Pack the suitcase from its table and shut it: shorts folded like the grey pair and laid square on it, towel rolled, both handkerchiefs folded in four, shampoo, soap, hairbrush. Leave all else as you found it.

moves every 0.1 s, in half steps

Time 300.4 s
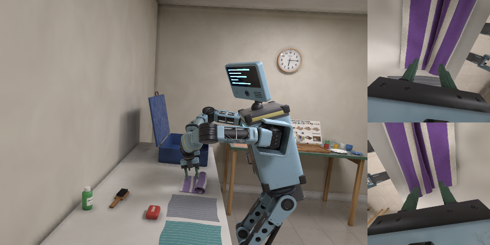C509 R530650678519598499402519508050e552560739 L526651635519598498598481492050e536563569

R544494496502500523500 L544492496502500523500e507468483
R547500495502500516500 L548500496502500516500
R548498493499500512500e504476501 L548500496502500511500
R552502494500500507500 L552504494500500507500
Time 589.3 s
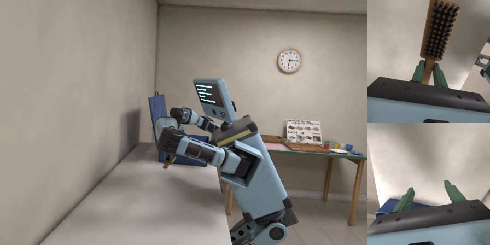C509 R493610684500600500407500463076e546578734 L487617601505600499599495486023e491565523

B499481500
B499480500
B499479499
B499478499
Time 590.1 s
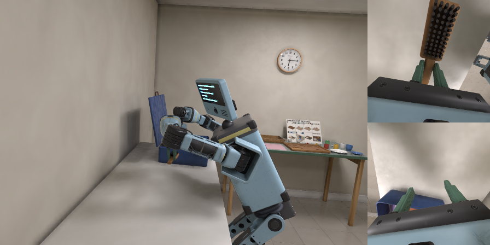C509 R498609703500600500407500463076e550578753 L491617620505600499599495486023e495565542

B498473500
B498471500
B498470500
B498470500
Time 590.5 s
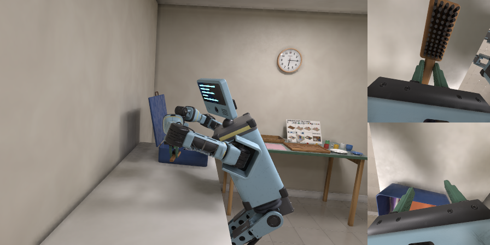C509 R500609715500600500407500463076e553578765 L494617632505600499599495486023e497565554

B498469500
B498468500
B498467499
B498466499
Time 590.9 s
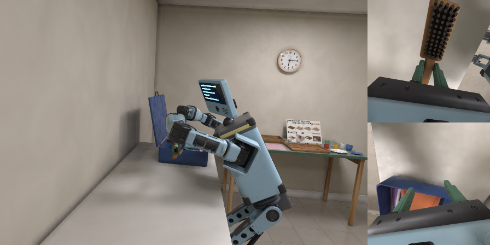C509 R504609729500600500407500464076e556578779 L497617647505600499599495485023e500565568

B498465500
B498465500
B498465500
B498464500
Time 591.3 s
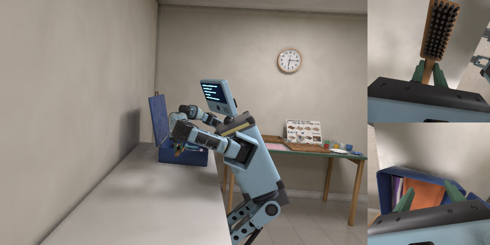C509 R507609745500600500407500464076e560578794 L500617662505600499599495485023e504565583

B498463500
B498462500
B498462499
B497462499
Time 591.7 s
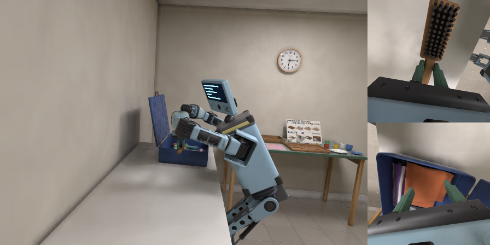C509 R511609761500600500407500464076e563578810 L504617678505600499599495485023e507565599

B497461500
B498461500
B498460500
B497459500
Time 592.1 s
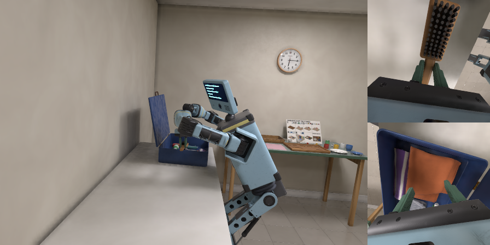C509 R514609778500600500407500464076e567578827 L508617695505600499599495485023e511565616

B497459500
B498459499
B498460499
B498459500
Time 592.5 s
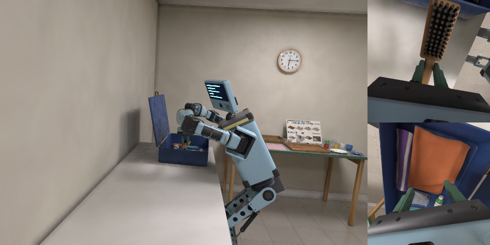C509 R518609796500600500407500464076e571578844 L511617713505600499599495485023e515565634

B497459500
B497459500
B497459500
B498459500
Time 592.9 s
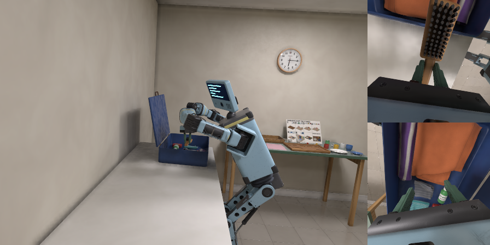C509 R523609814500600500407500464076e575578862 L516617731505600499599495485023e519565651

B498459500
B498459500
B497459499
B497460499
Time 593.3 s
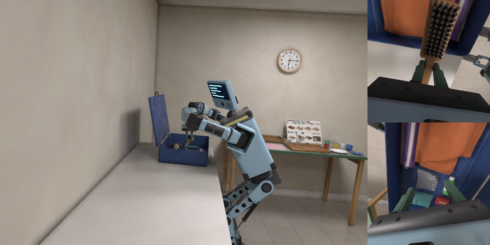C509 R526609829500600500407500464076e579578880 L519617746505600499599495485023e523565669

B498460500
B498460500
B498460500
B497461500
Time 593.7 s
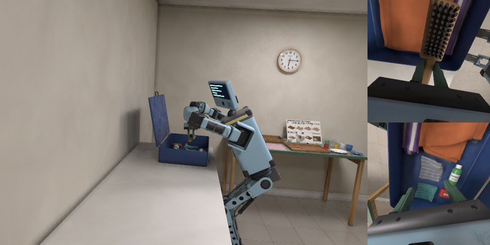C509 R530609846500600500407500464076e583578897 L523617764505600499599495485023e526565686

B497461500
B498462500
B498462499
B498463499
